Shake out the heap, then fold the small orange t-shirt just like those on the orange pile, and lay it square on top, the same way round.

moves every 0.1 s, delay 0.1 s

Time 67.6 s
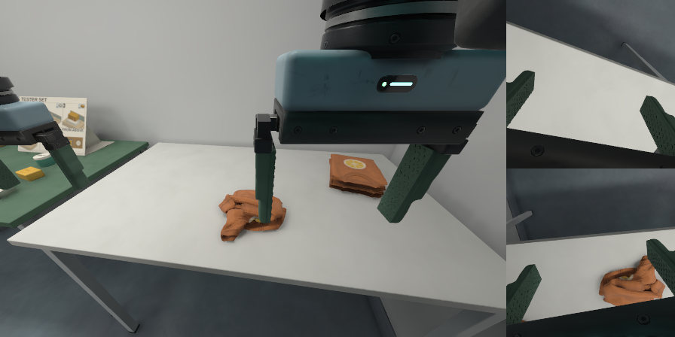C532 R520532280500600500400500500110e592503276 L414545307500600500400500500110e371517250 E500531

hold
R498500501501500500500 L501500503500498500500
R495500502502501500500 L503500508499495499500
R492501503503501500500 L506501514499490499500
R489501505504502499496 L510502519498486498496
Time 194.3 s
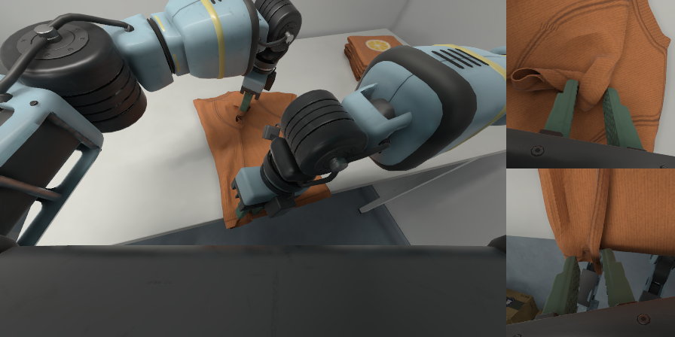C561 R499586273461591485585541532024e596530294 L495586354470595512520494598028e452532299 E500560

R513484508501500496503 L503484508504505497503
R514485509502497497500 L502486505502508498500
R515487510503494498500 L500488501499510499500
R516488511503493498500 L498488498498511499500
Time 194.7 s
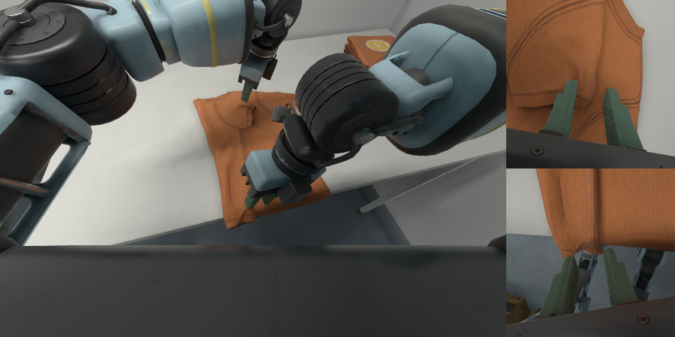C561 R505579277466593487586537535027e600525292 L496580356476595518530489595028e450529299 E500560

R516488514503492498500 L497488496498512499504
R517488517503492498500 L494489494498512499500
R517488518503493498503e511492492 L493490493497512499500
R518488520503493498500 L492489492497511500500
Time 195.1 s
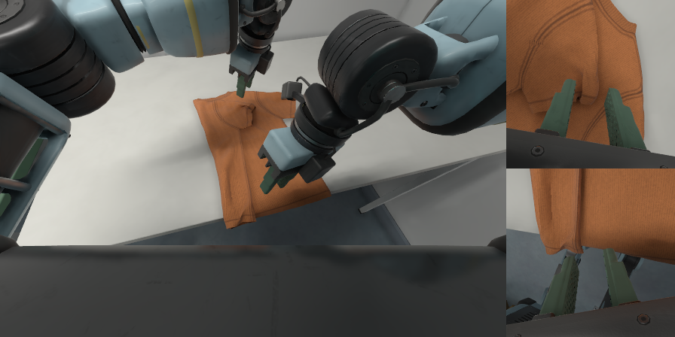C561 R512574283470594487582533547027e605524289 L494575354480596519546492588032e444526300 E500560

R519489522503493497503 L491489490498511500500
R520489525503493497500 L489490488498512499500
R521490526503493498500 L487491487497512499500
R522490528503493498500 L485491484497511499500
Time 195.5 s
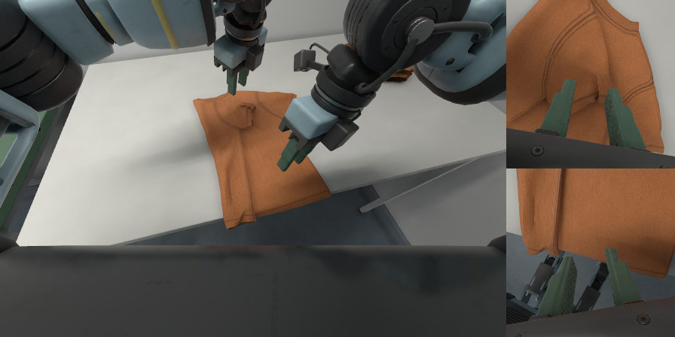C561 R521569293474596489578527557031e609521286 L490570350485597519561494579032e435524299 E500560

R523490530503492498500 L484490482498511499503
R523490532504492498503 L483491480498512499500
R524490534504493497500 L481492478497512500500
R526491537503493497500e501495498 L479492476497512500500
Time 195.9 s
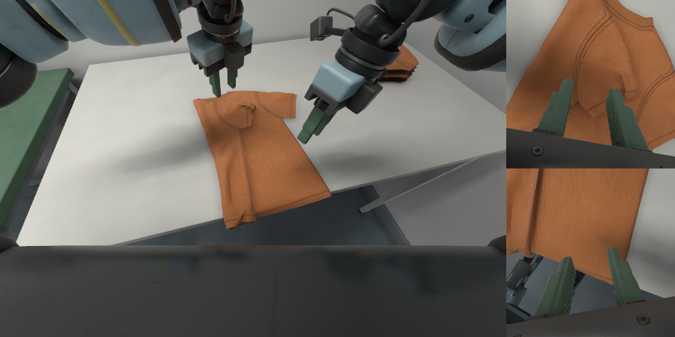C561 R531565307478597491571522567034e613522283 L483566341489598519574495567035e423522298 E500560

R526491538503493498500 L478492474497511499500
R527492539504493498500 L477494471497511499500
R526492537504493498500 L477494471498511500500
R516495523 L486497482498507500500
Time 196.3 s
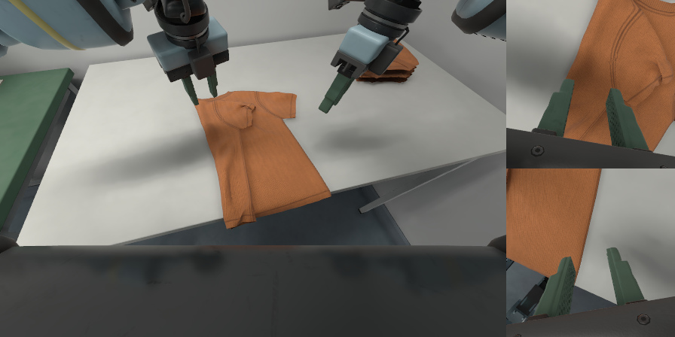C561 R543561323482598493564517575034e614521283 L473563329493598517584497554035e409522293 E500560

L495499494
R500501501
hold
hold
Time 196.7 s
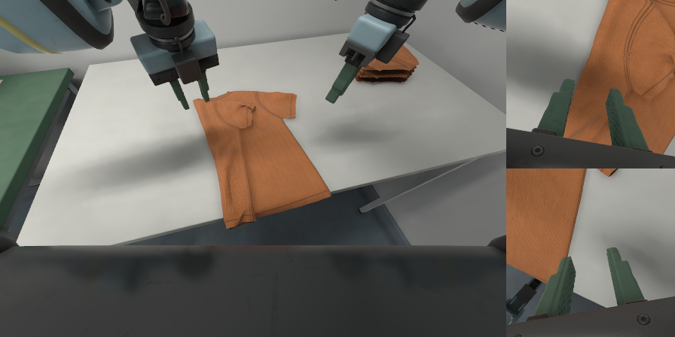C561 R545560327483598494563516576034e613521283 L471562326494599516587497550035e404522291 E500560

hold
R484502485498503501497 L510503510500495499500
R467504470497506502493 L520506520501491499500e522499509
R462506465496507503500 L523508524501489498500e528499511
R463506466496507504489 L521507523500489498500
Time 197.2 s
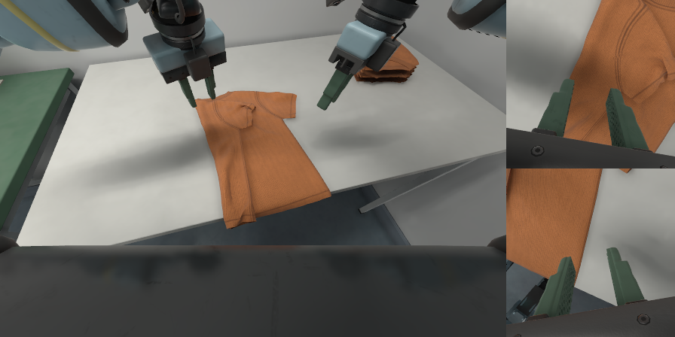C561 R538561321481598492566518573034e612521284 L475563330494599516583496556035e409522293 E500560

R464507467496507504500 L520508522500489498500
R466508469496507503496 L520509520501489498500
R469508471496507503500e490499506 L519508519501489498500
R469508472496507504496e489498506 L517509519501489498500
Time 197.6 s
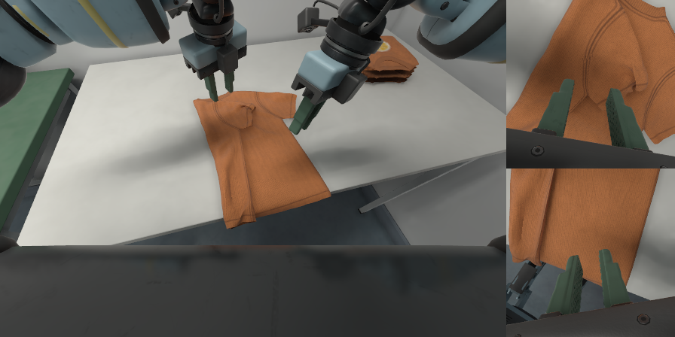C561 R523564307476596489572525564019e608522287 L484567340494599515572494569035e420523297 E500560

R471509474495507504500 L516509517501489498500
R473509476495507504497 L515508516501489498500
R475510478496507504500 L514509515500489498500
R477509480497507503497 L512509513500490498500
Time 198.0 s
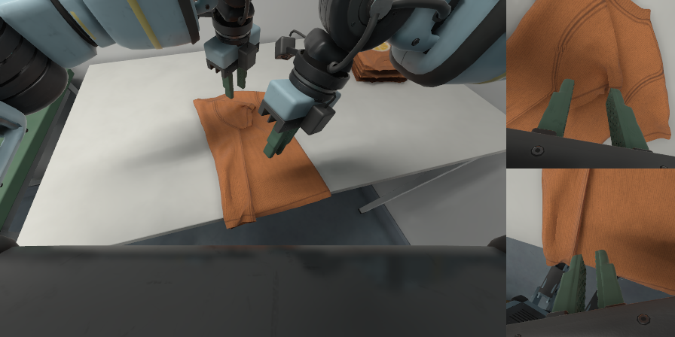C561 R510568295469594486577533554012e602522290 L491571348494599514559492580035e430525299 E500560

R479510481496507503500 L511510511501490499500
R481510484496507504500 L509510509501489499497
R484511487496507504500 L508510508501489498500
R486511489496507503492 L506509507501489498500
